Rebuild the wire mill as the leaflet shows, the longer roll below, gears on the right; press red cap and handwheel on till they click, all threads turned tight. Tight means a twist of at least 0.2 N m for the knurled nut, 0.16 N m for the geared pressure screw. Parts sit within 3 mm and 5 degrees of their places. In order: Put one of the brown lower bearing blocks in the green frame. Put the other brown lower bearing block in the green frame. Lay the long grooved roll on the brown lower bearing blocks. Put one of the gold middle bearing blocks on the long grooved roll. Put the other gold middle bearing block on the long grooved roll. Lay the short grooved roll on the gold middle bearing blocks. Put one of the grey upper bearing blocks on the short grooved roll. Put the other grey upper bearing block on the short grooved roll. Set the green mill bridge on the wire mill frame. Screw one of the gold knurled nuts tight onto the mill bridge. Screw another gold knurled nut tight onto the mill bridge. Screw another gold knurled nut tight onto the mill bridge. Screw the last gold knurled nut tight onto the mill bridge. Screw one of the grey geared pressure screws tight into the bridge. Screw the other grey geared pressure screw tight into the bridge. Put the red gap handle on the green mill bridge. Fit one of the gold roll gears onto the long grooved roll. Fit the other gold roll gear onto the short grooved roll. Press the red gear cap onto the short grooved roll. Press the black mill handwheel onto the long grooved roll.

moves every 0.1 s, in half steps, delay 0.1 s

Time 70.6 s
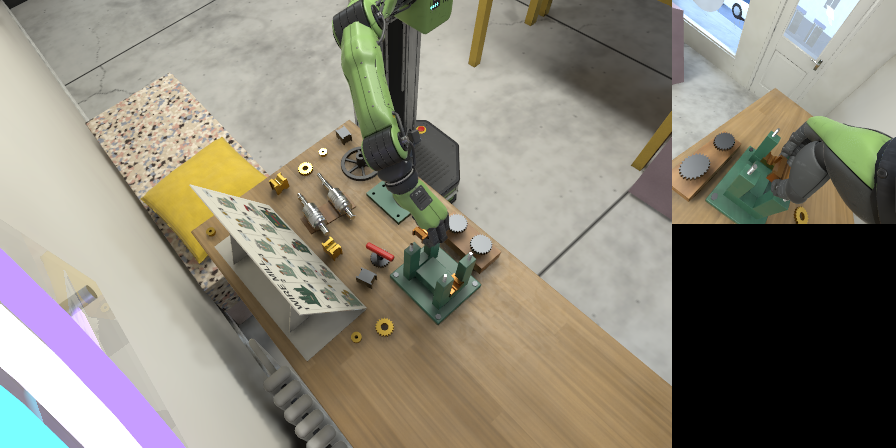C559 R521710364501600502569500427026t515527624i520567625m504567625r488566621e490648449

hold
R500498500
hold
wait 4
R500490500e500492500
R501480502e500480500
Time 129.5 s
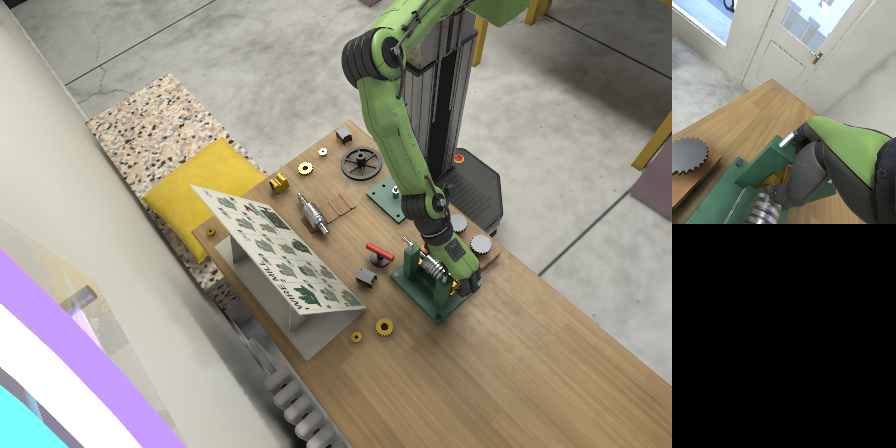C559 R537734346500600498566498425040t515519625i521573626m505574626r488575621e497634408

R500460500e500460500
R501448502e497456502
R501442502e495456503
R499446503e497456502
R498450504e500456500
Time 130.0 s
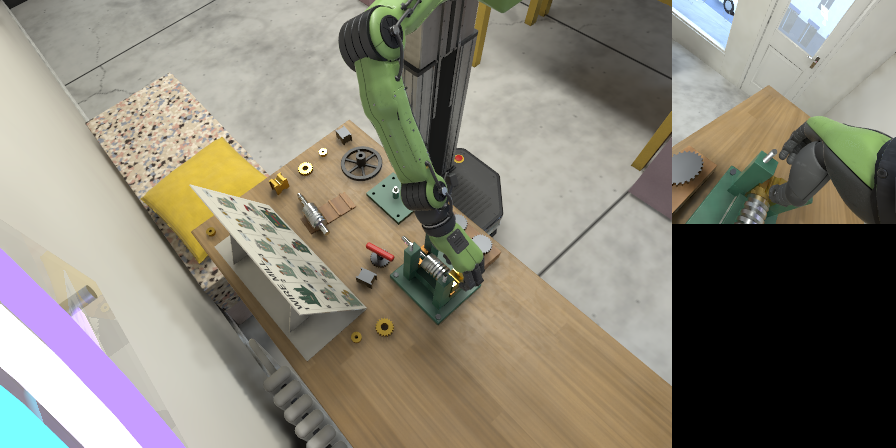C559 R538721346501600497566497425040t515519625i521573626m505574626r488575621e497621408

R499450503e500456500
R500448504e500456500
R500450504e500456500
R499456505e502456499
R498466504e505458497
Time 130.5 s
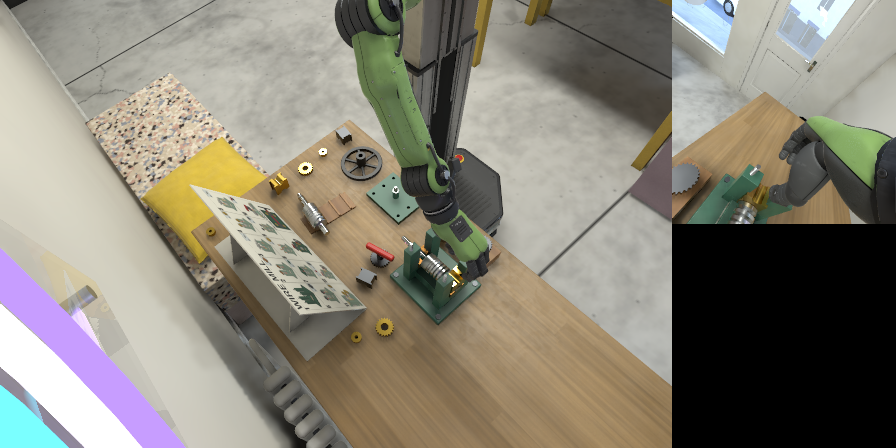C559 R538709346501600497566498425040t515519625i521573626m505574626r488575621e497609408

R499480503e503476498
hold
hold
hold
hold
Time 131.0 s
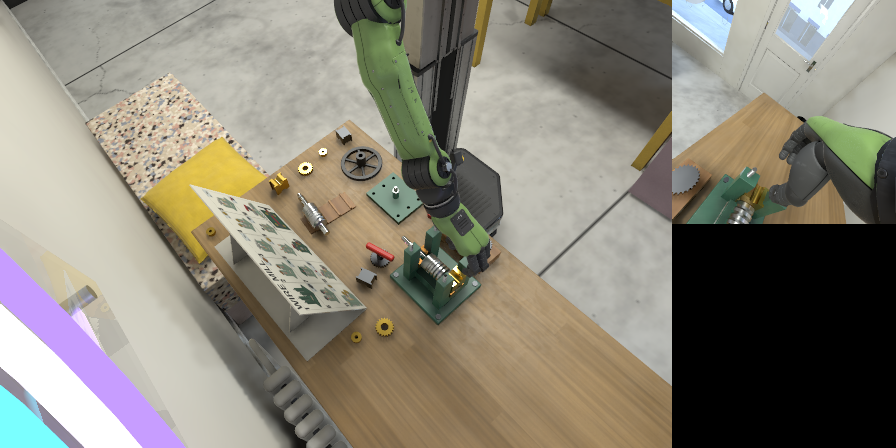C559 R537707346500600498566498425040t515519625i521573626m505574626r488575621e497606408

hold
B500500493
B500500478
R497500499 B500500460
R494502501 B500500446
B500500438
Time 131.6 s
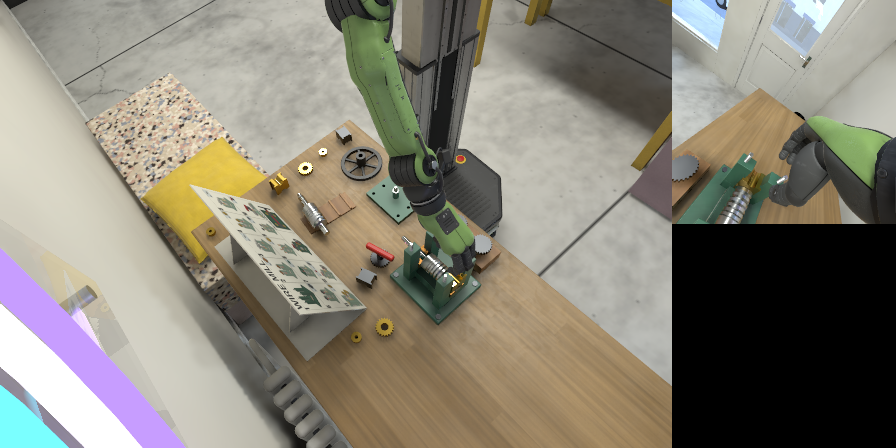C559 R527707348499600498561499421039t515519625i521573626m505574626r488575621e491606412

B500500439
B500500448
B500500464
B500500482
R505500497
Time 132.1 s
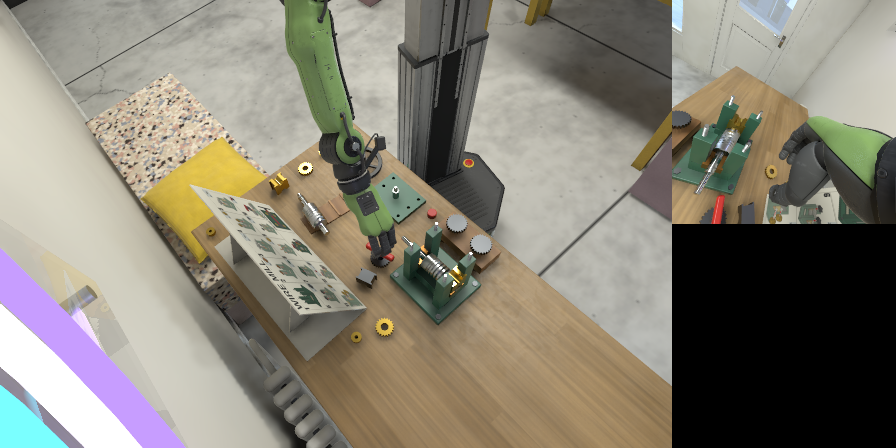C559 R493707359499600498544498410040t515519625i521573626m505574626r488575621e471606429

R505498497
hold
hold
hold
R486508512503496498500t500499500i500502500m499501500r500501500
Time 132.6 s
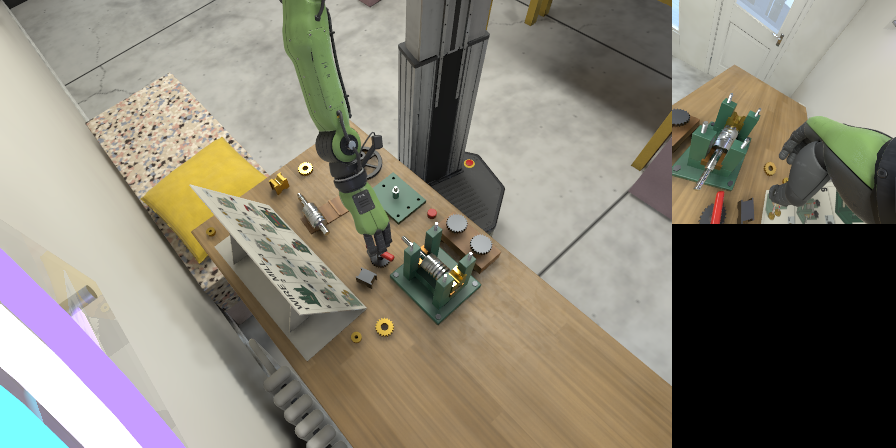C559 R493707359499600498544498410040t515519625i521573626m505574626r488575621e470606430

R468520525509492495500t500497500i500504500m499503500r500503500
R447532545513490490500
R430536559514486488500
R422536568511484487500
R422532573509484488500
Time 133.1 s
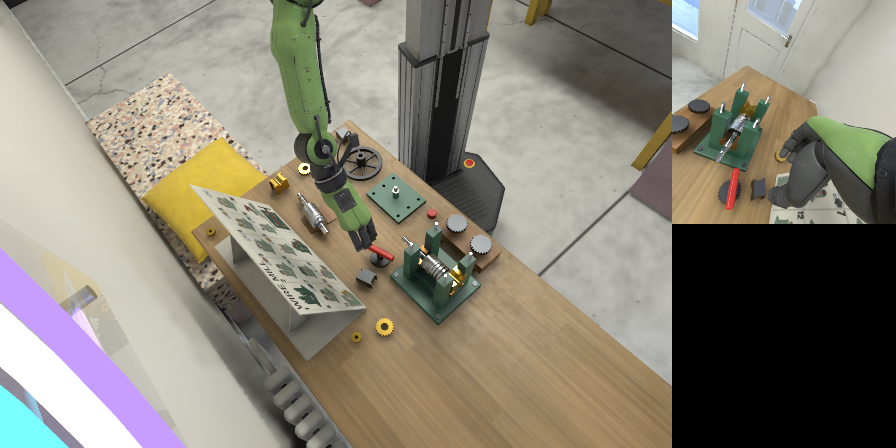C559 R483713368505600506551502414045t514517625i521577626m504577626r488577621e465612435

R426528575509486488500
R427524577508488491500
R427522577505488493500
R428520579503490494500
R429518581501490495500
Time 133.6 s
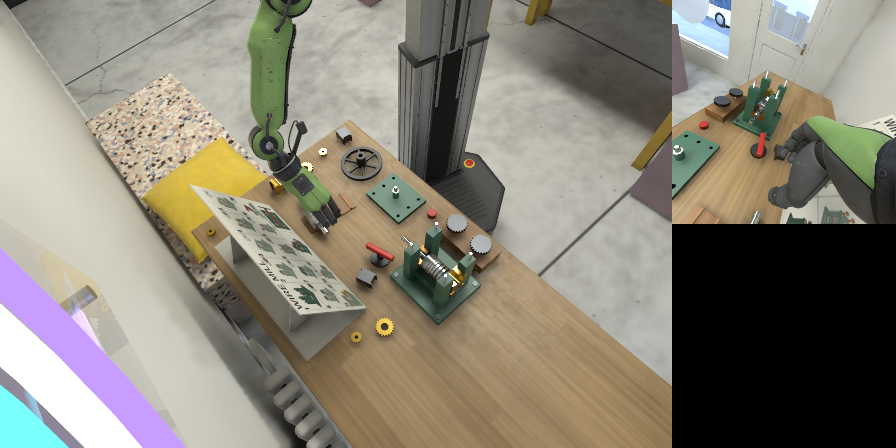C559 R463720389514598513562502421046t514517625i521577626m504577626r488578621e457623447

R430514582500492496500
R431512584498492497500
R432510586496494498500
R432508586495496499500
R432506586494496501500
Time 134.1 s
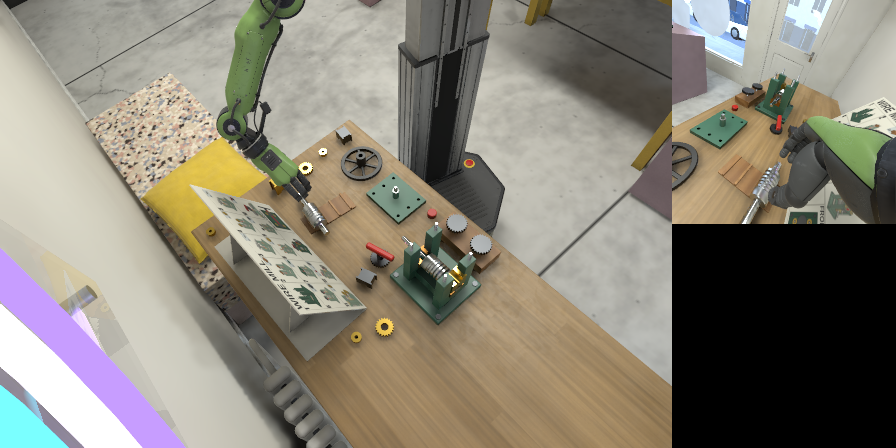C559 R444724411518598513567497426046t514517625i521577626m504577626r488578621e453631460

R433504588493496504500
R438502585491498505500
R454502568493498504500
R473500546498498504500
R487500521
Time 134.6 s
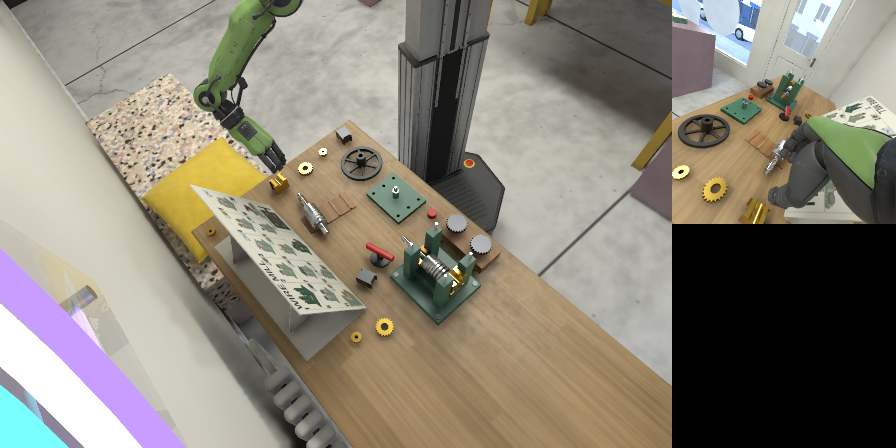C559 R427725433515599505569494428046t514517625i521577626m504577626r488578621e451637472

hold
R502500499500500500500
hold
R500502500
R500510500e500510500
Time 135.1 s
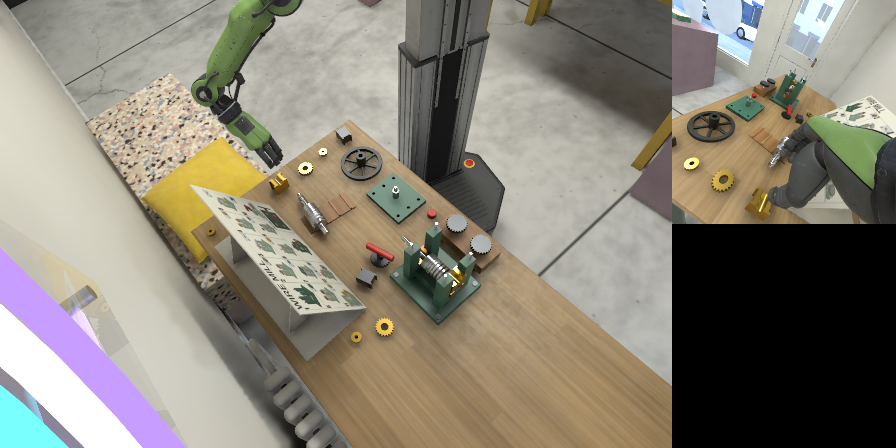C559 R426725436514599505570494428046t514517625i521577626m504577626r488578621e451638473

R500526500e500526500
R500540500e500540500
R499550498e501546502
R499554498e499546503
R500552500e499546503
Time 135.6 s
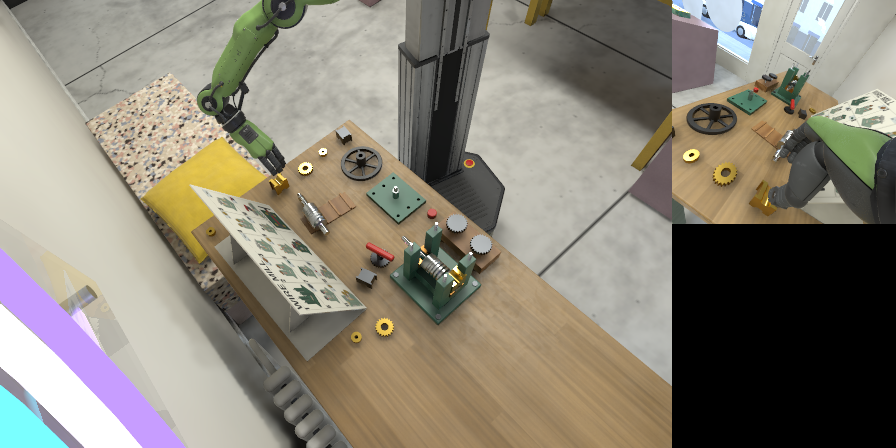C559 R426735436513599505569495428046t514517625i521577626m504577626r488578621e451645473

R500542500e500544500
R497526499e501532497
R497508499e501514497
hold
R503498501
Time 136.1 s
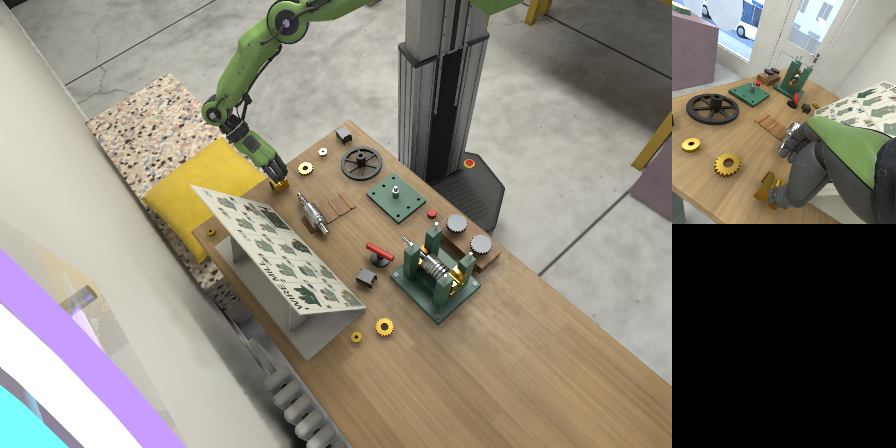C559 R425742435514599506570494428046t514517625i521577626m504577626r488578621e451655473

hold
hold
R502512499499502503500t501501500i500499500m500499500r500499500
R502524499498502508500
R504532500497504511500
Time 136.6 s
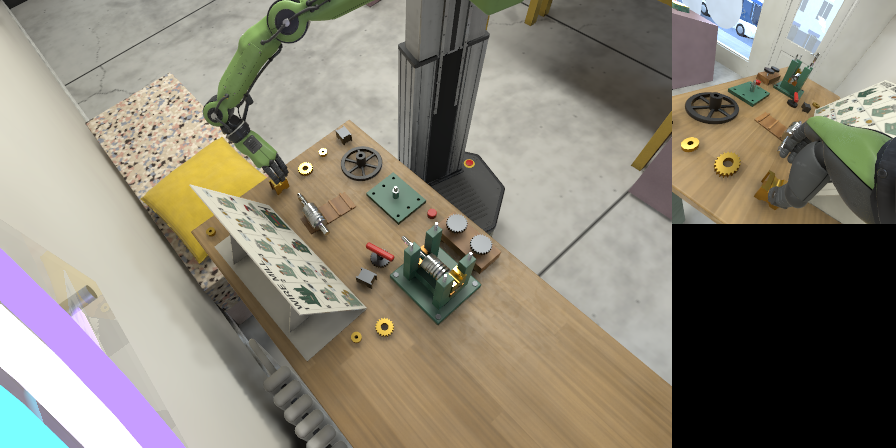C559 R426745435511599505569495428044t515517625i521577626m504577626r488577621e451655473

R503536501495506512500
R502540499495506512500
R502540499495506512500
R500530500496504509500
R500518500497502506500
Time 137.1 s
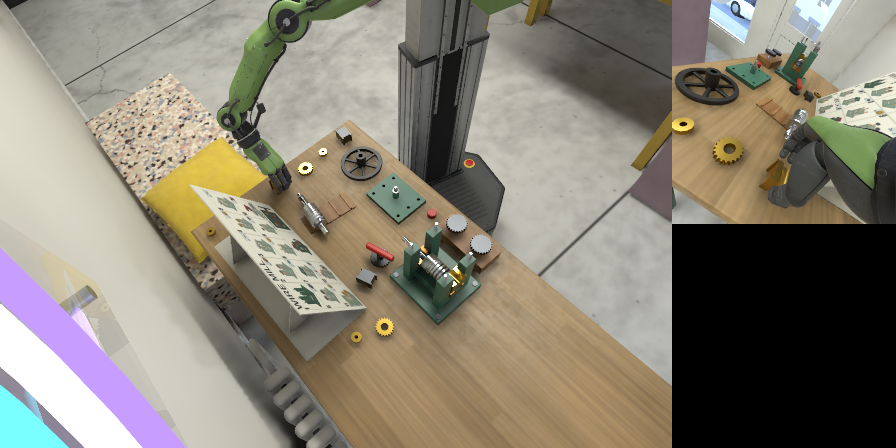C559 R426754435502600501566499425044t515518625i521576626m504576626r488577621e451657476

R503508501
hold
R500500500
hold
R500500500
hold
Rt500509500i500490500m500490500r500492500
Rt500503499i500497499m500498499r500493500
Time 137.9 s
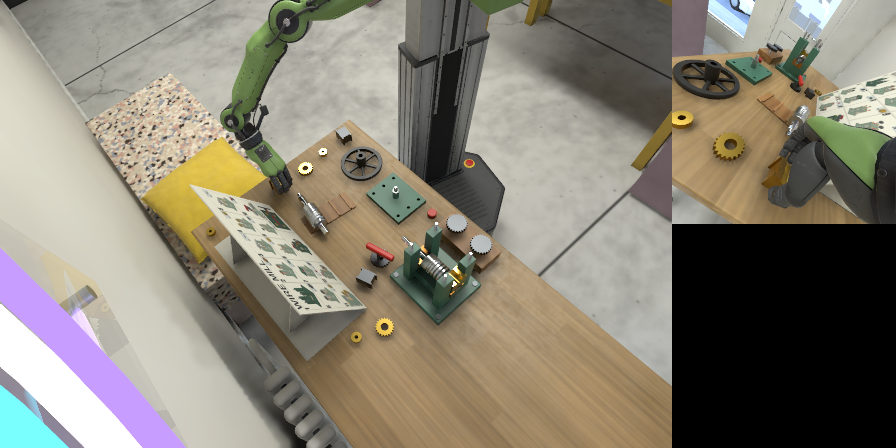C559 R426755435500600500565500424044t515518625i521576626m504576626r488577621e451658477

Rt500511498i500493498m500496498r500492500
Rt500504500i500494500m500494500
Rt500499500i500497500m500496500r500496500
Rt500496500i500503500m500496500r499500500
Rt500506499i500497499m500499499r500499500
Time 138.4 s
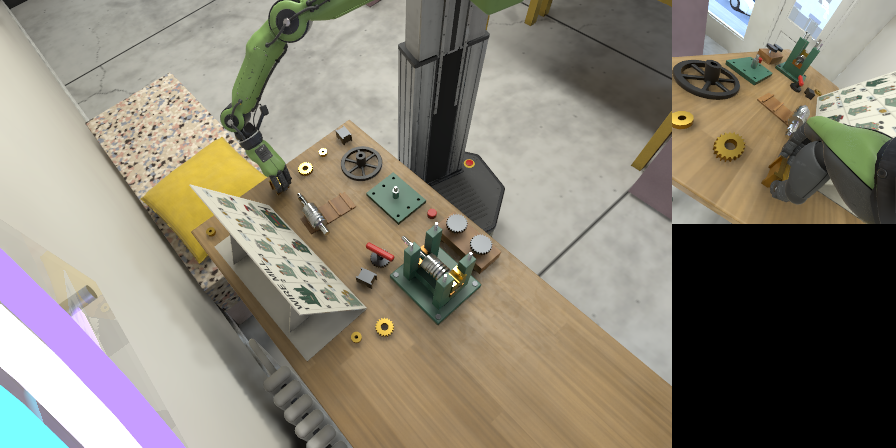C559 R426755435500600500566500424029t515524624i521568626m504568626r488568622e451658477

Rt501515497i500492499m500497499r500498500
Rt502523494i500487497m501494498r500497499
Ri500488497m501493498r500496499
Rt501521494i500487497m500492498
hold
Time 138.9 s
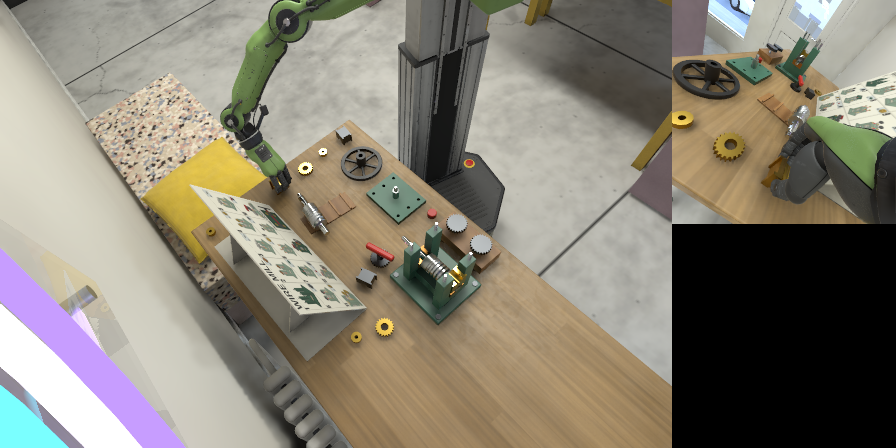C559 R426755435500600500566500424026t516526624i521567625m504567625r487567621e451658477

Rm500493498
Rt501522493i499488496
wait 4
R498500501
hold
hold
hold
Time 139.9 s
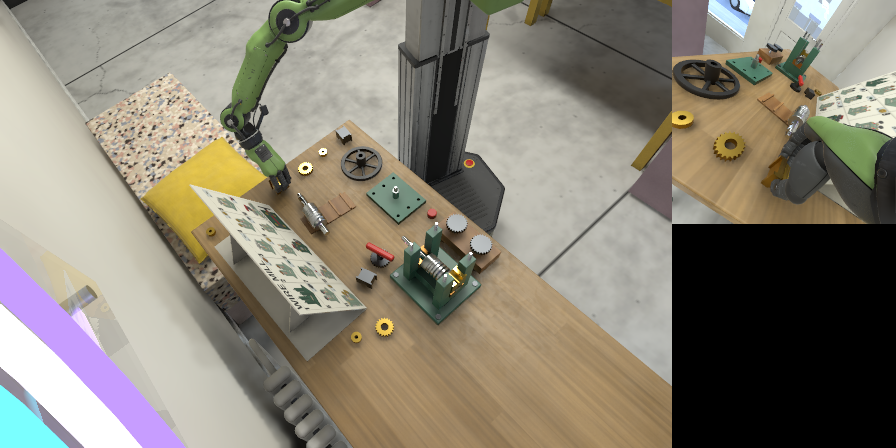C559 R426755435500600500565500424025t516526624i520567625m504567625r487566621e451658477

R500482500501498495500
R501462497505494488500
R508438482506490483500
R520424463507488480500
R538434438507490480500
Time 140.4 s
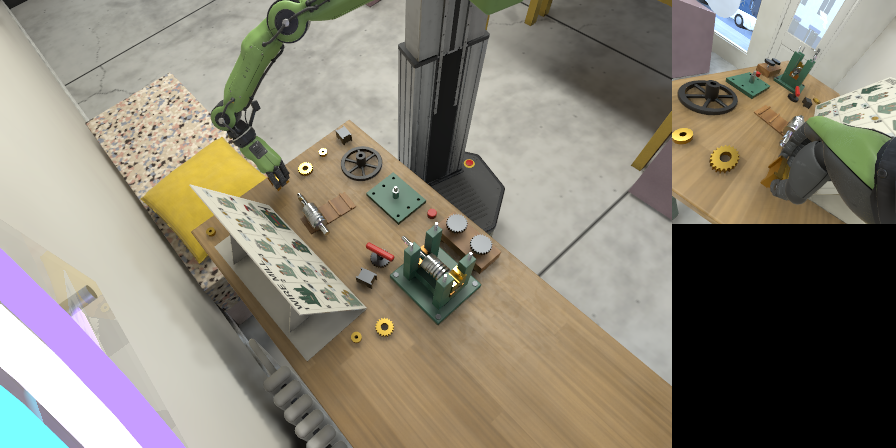C559 R427746433510599503569495428026t516526624i520567625m504567625r487566621e451656474

R555454420507494484500
R567468412506494487500
R576472416506494490500
R584478426506494490500
R591480433508496491500
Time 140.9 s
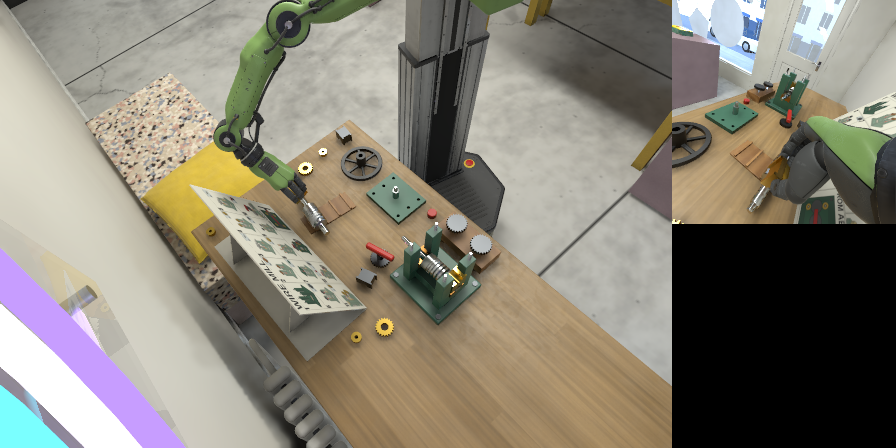C559 R444736412523597511573491432026t516526624i520567625m504567625r487566621e453648461

R595480440508496491500
R598478446506496490500
R597472448505496488500
R596464451504494486500
R595458452501494486500
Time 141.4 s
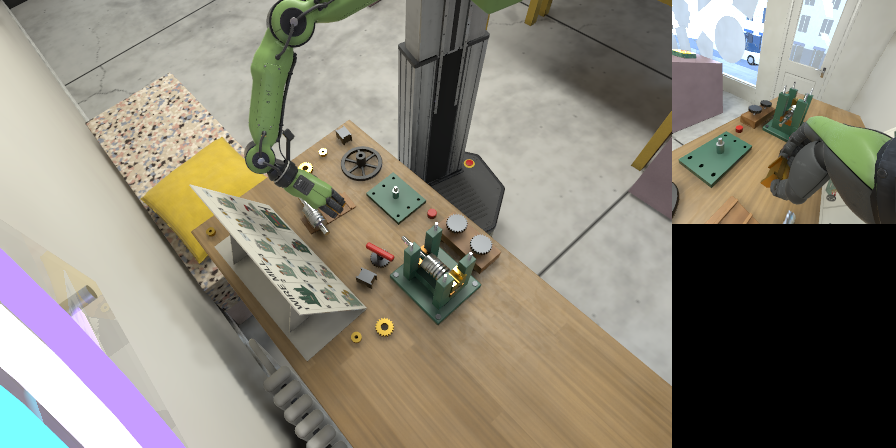C559 R470730397531593519575488435026t516526624i520567625m504567625r487566621e456641450

R591450454502494487500
R589442453500494488500
R587438454498496489500
R583434456498496492500
R581432456498496497500
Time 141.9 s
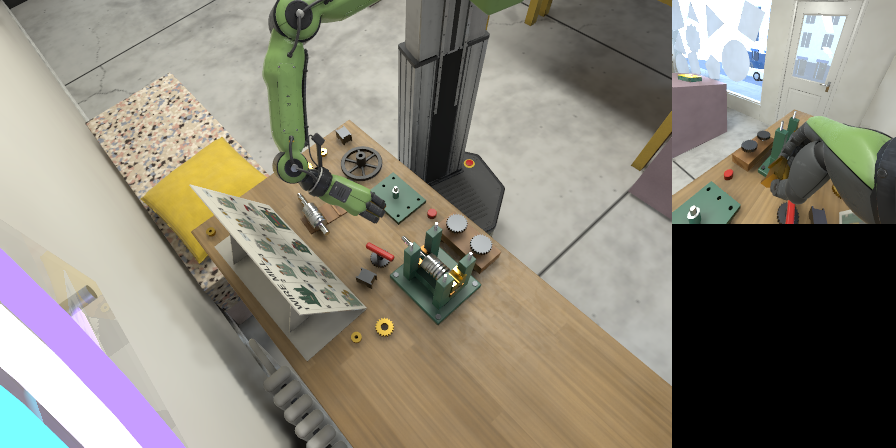C559 R494716385540589522577481439026t516526624i520567625m504566625r487566621e459635443

R583432452497498502500
R585440451493502508500
R579460452492508518500
R567482456489512525500t500521493i500487496
R551504464487516529500
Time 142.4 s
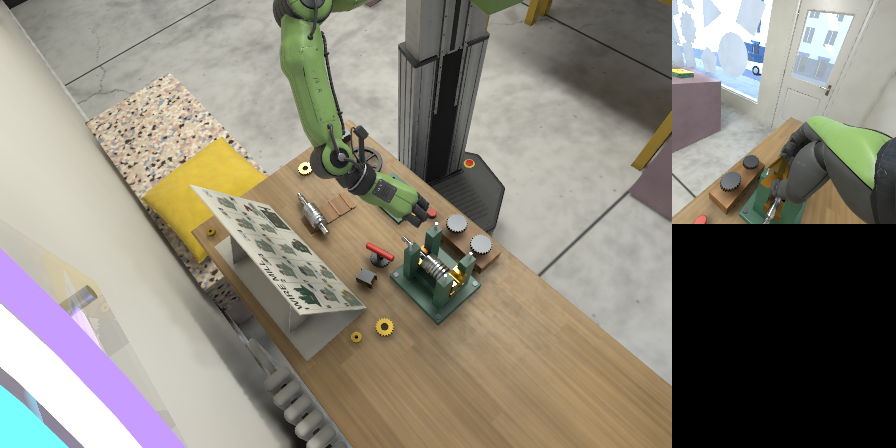C559 R515702372532593517577485438026t516526624i520567625m504566625r487566621e466621434

R536520470487516529500
R521522481490512522500
R512516489493508516500
R506506494
hold
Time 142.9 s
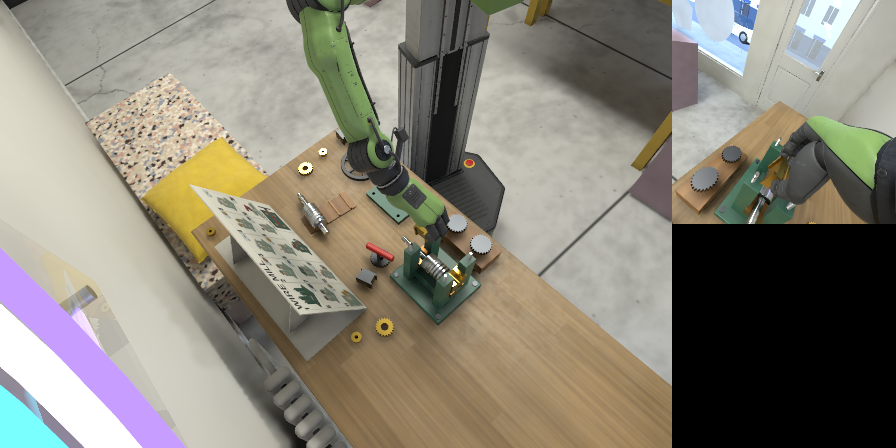C559 R522706365513599507573495431026t516526624i521567625m504566625r487566621e475612427

R500498500498500501500
hold
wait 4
R503496501
hold
hold
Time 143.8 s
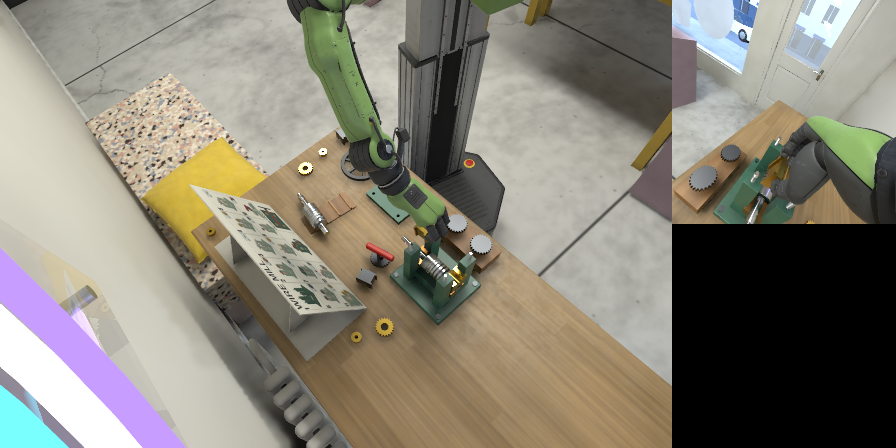C559 R522707365513599506572495431026t516526624i521566625m504566625r487566621e476612427

hold
R500494500
R500488500
R500486500
hold
hold
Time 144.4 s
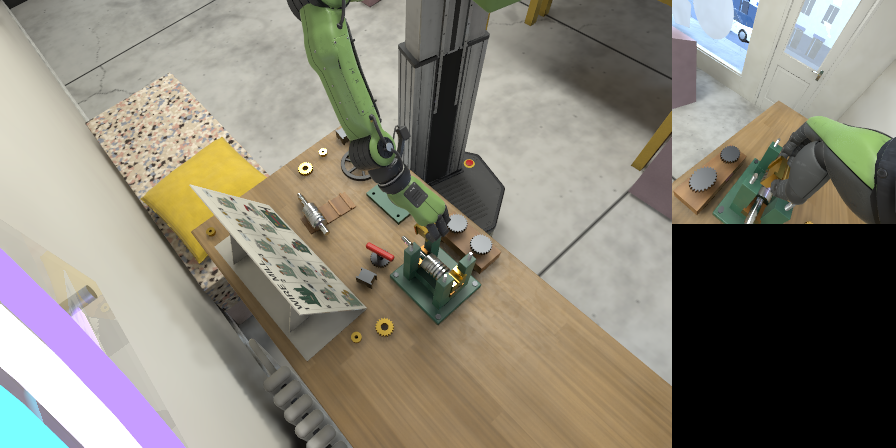C559 R522705365513599506572495431026t516526624i521567625m504566625r487566621e476610427

hold
hold
R503506501498502504500
R503516501496506509500
R504526502492508514500
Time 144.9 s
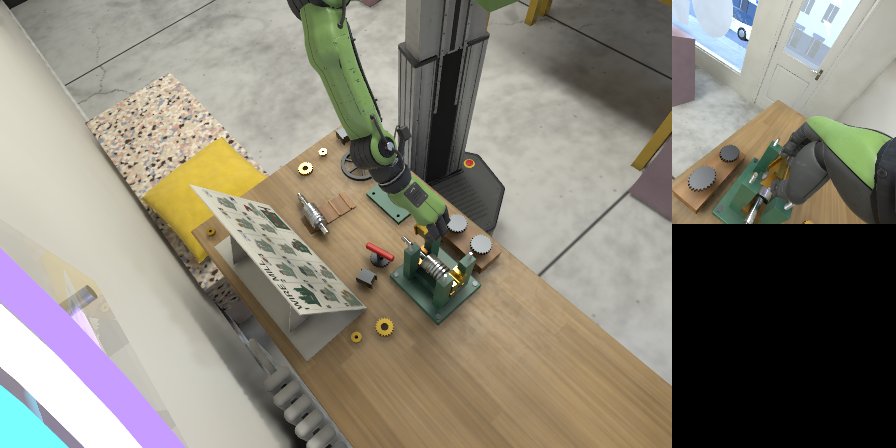C559 R522707365510599505571496430026t516526624i521566625m504566625r487566621e476610426

R504532502491510517500
R502528503492508514500
R502520503493506511500
R501508502
R501500502
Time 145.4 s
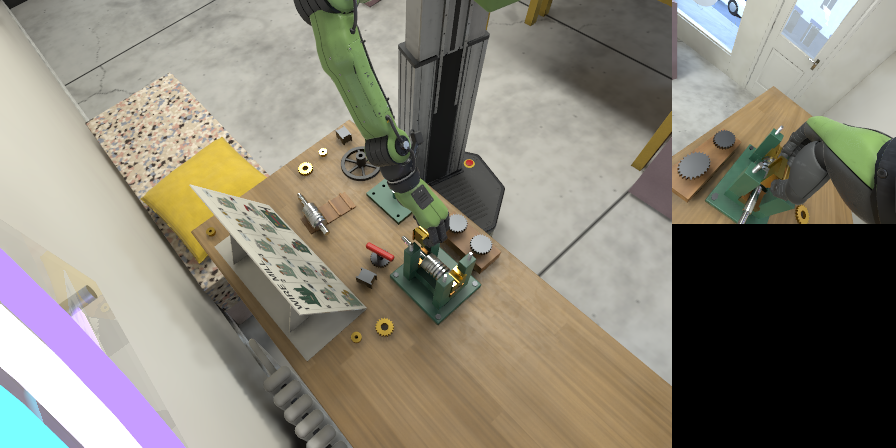C559 R522713366499600498567499426026t516526624i521567625m504566625r487566621e479610424

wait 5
R500500500499500503500
R500502500
hold
hold
hold
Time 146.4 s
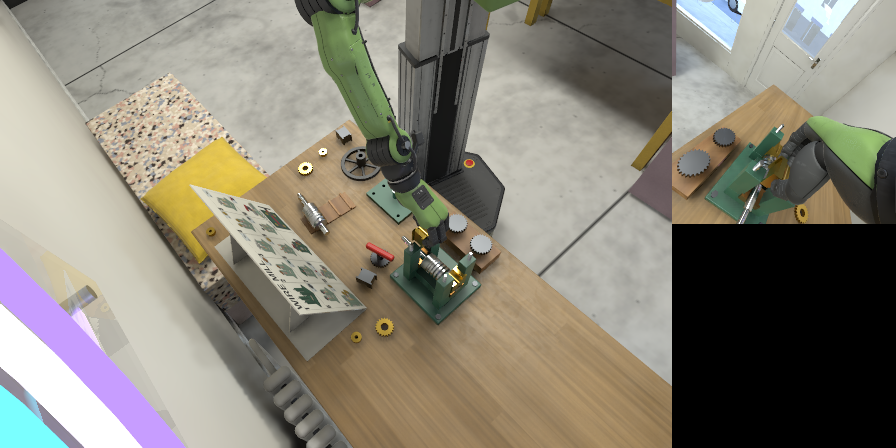C559 R521714366498600498567500426026t516526624i521567625m504566625r487566621e480610423

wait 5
R501500502
R501502502t499521494m500493497
R502504499
R502506499
R502506499
R503506501
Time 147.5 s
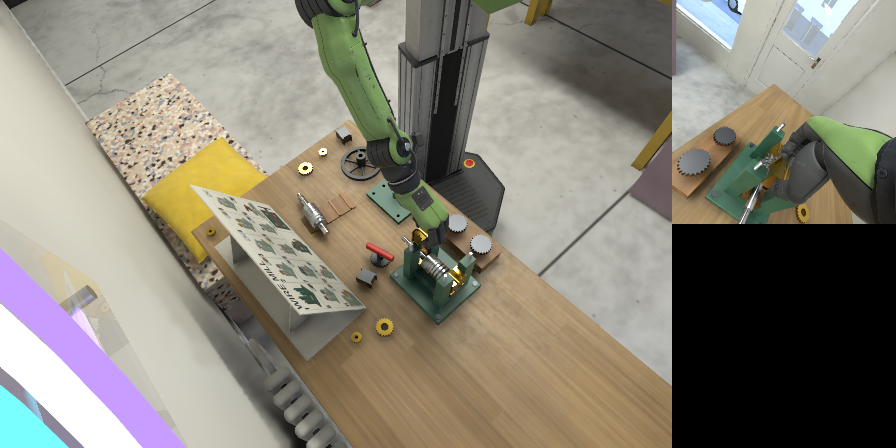C559 R521715366498600498567500426026t515526624i521566625m503566625r487566621e480611423

R503506501
R500504500
R500502500
hold
hold
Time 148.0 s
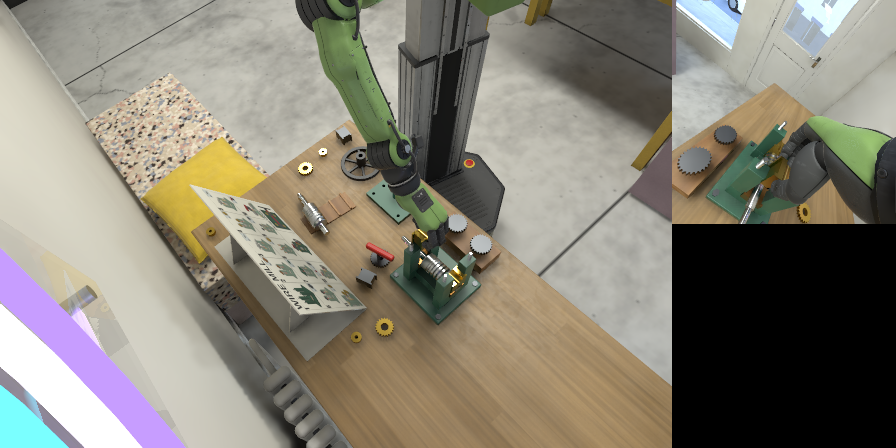C559 R521717366498600498567500426026t515526624i521566625m503566625r487566621e480613423

hold
R502506499e502508499
R502520499e502522499
R502536499e503536498
R502548499e505542497
R500554500e506544494
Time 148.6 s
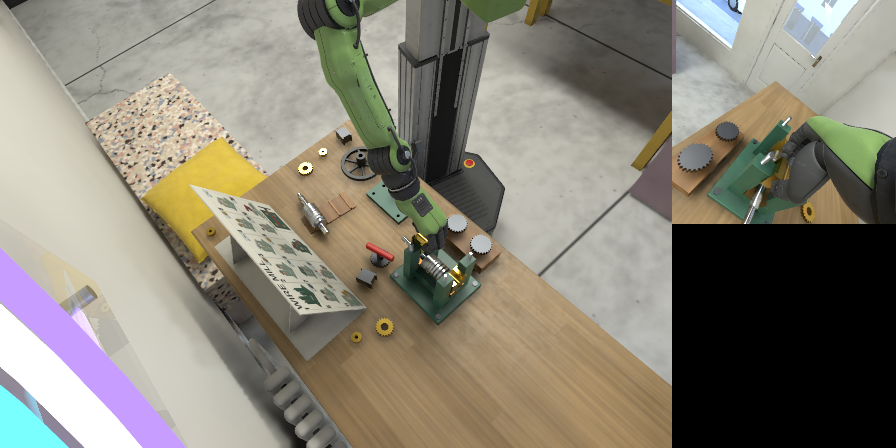C559 R521722366498600498567500426026t515526624i521566625m503566625r487566621e480617423

R500552500500500500500e506544494
R502548499e503544498
R502538499e497544502
R502522499e497530502
hold
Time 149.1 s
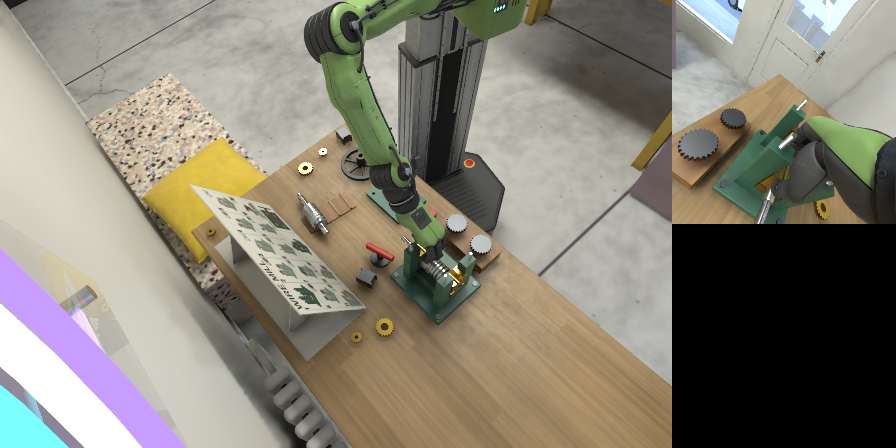C559 R522735366498600498567500426026t515526624i521566625m503566625r487566621e480630423

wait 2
Rt501522493r501498500
Rt501521494
R500500500t500510498i500494499m500497499r500499500
Rt500499500i500501500m500501500r499500500
Rt500498500i500502500m500502500r499502500
Rt500497500i500503500m500503500r500503500
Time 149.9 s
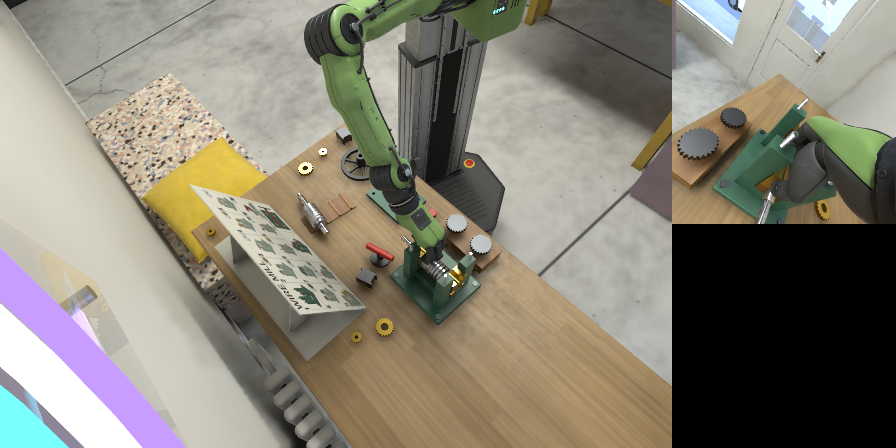C559 R522735366498600498567500426027t515525624i521567625m503567625r487567622e480631423

Rt500497500i500503500m500504500r500504500
Rt500496500i500504500m500505500r500506500
R501500502
Ri500502500m501502500
Ri500501500
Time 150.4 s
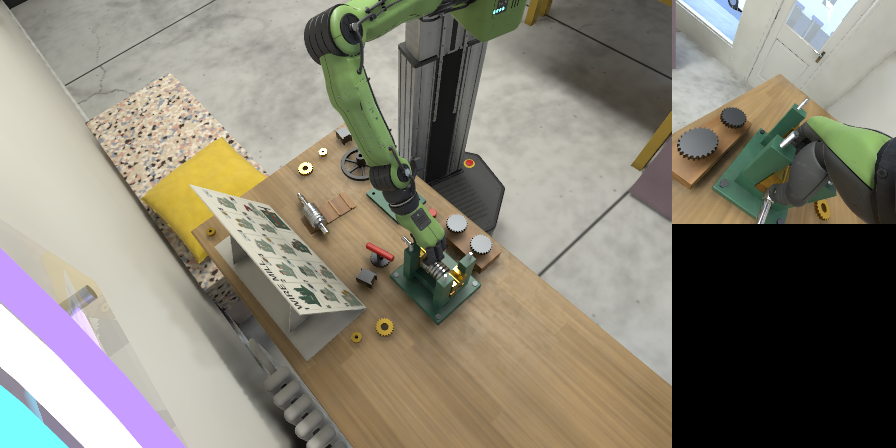C559 R522735366498600498567500426038t515520624i521572625m503573625r487573622e480631423

Ri500501500
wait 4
R500490500e500492500
R500476500e500478500
R500462500e498464501
R501450502e497458502
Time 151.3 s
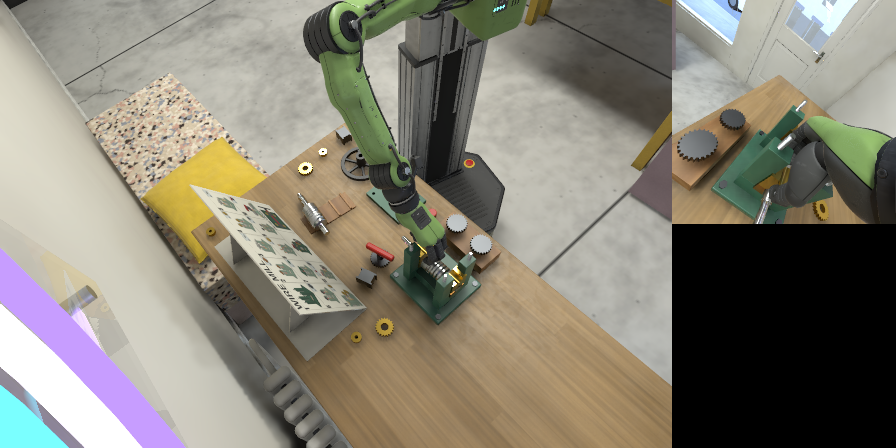C559 R522731365498600498567500426039t515519624i521574625m504573625r487574622e480627423

R501442502e494454506
R499444503e496456505
R498450504e497456502
R498452504e500456500
R499450503e500456500
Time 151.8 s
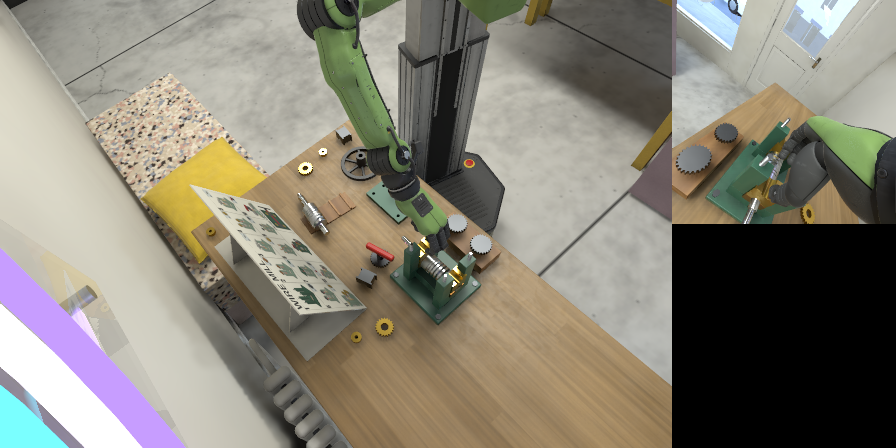C559 R522719365499600497567499426039t515519624i521574625m504573625r487574622e479617424

R499450503e500456500
R499454503e500456500
R498462504e504456495
R499476503e504470495
R501492502
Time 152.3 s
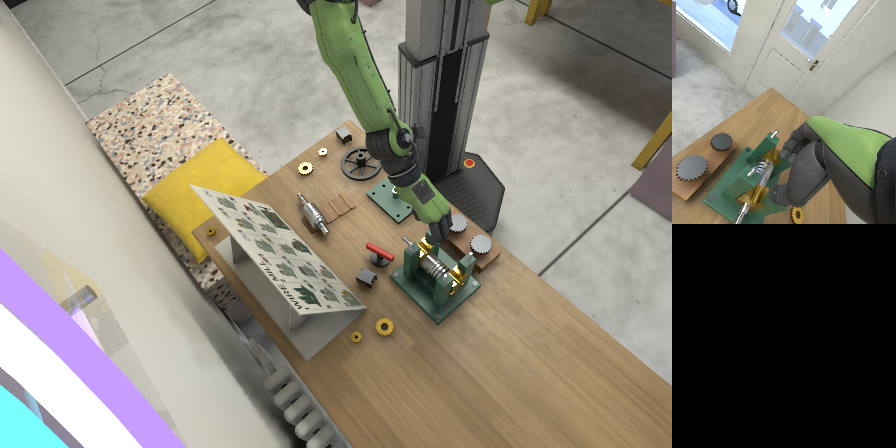C559 R522707365498600498567499426039t515519624i521574625m504573625r487574622e480604423

hold
hold
hold
hold
B500500496
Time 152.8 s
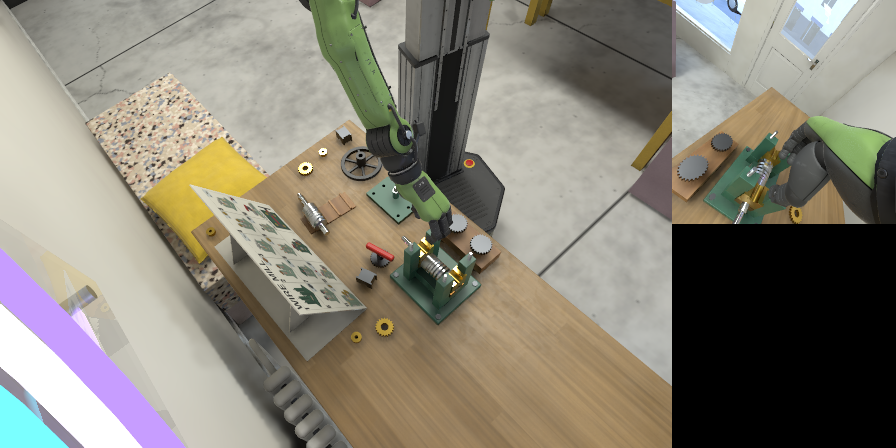C559 R522707366498600498567500426039t515519624i521574625m504573625r487574622e480603423

B500500485
B500500467
R497500502 B500500451
R495500503 B500500440
R495500503 B500500434
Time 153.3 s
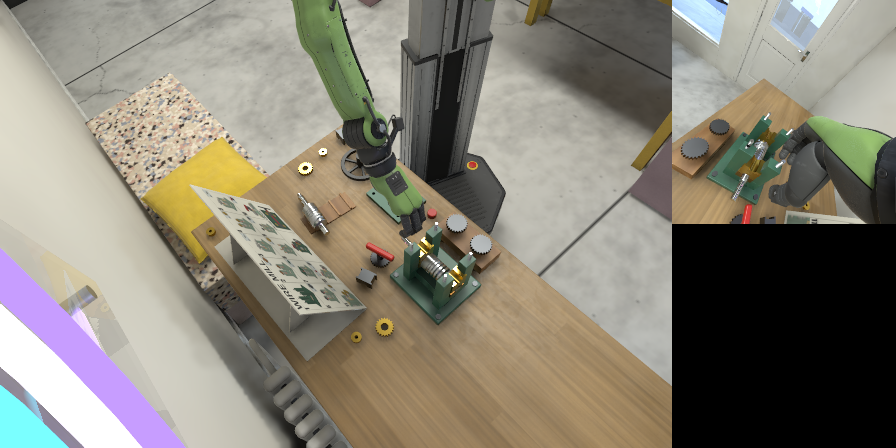C559 R505707371498600498558500419039t515519624i521574625m504573625r487574622e472603431

B500500434
B500500439
B500500450
B500500466
R503498498 B500500484
